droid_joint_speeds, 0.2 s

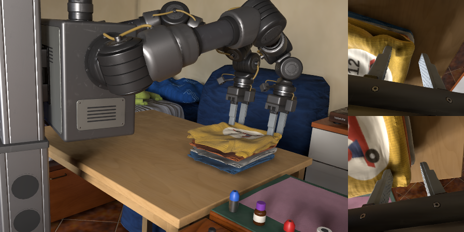R joints 110 3 -136 59 -63 45 -137, 638 -164 872, -11 0 -99, 97 24 -10, 48. L joints 110 -16 -134 53 -57 50 89, 602 -15 873, -11 -3 -99, 96 25 -11, 48. Torso joints 618. Base. Camera -238 -967 1193, 50 83 -24, 86 -51 5

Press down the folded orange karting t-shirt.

[-0.01, -0.05, -0.02, -0.12, 0.06, -0.03, 0.00, 0.56, 0.01, -0.01, -0.04, -0.05, 0.01, -0.10, -0.02, 0.56, 0.000, 0.000, 0.000, 0.00]
